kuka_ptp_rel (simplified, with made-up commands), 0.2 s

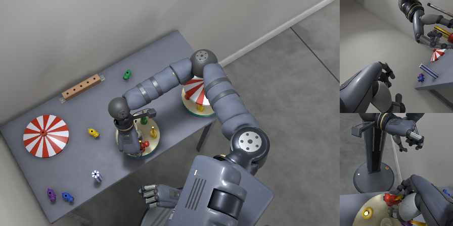R joints 78 33 -94 103 107 -80 -60, 378 -94 899, -6 -28 -96, -66 73 -18, 22, tips 15 21 124, 15 73 125, 6 43 74, -10 41 64, -22 39 58. L joints -21 -2 -75 112 -115 -105 57, 240 44 931, 51 61 -60, -63 -21 -75, 25, tips 16 -19 107, 17 -75 107, 6 -43 74, -10 -40 66, -21 -39 59. Torso joints 710. Base. Camera 104 154 2216, 19 -30 -94, -77 -63 4

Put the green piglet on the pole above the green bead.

R: PTP_REL {A1 0.89, A2 0.24, A3 0.74, A4 0.65, A5 0.87, A6 -0.87, A7 0.67}
R: GRIP(21.8)
R: SET_little({little_x 0.7, little_y 0.0, little_z 0.9})
L: GRIP(25.0)
